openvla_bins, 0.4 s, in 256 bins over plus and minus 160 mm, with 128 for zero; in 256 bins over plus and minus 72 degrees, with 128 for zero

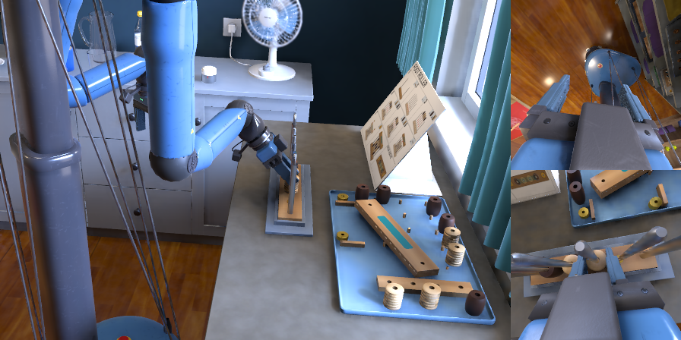R 98 16 1577, 63 71 32, -6 46 -89, 36. L -305 -111 1725, -4 88 47, 68 37 -64, 94. Base. Camera 832, 4 -88 -47

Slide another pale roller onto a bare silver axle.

128 130 128 128 128 128 139 128 128 128 128 128 128 255 128 128 128
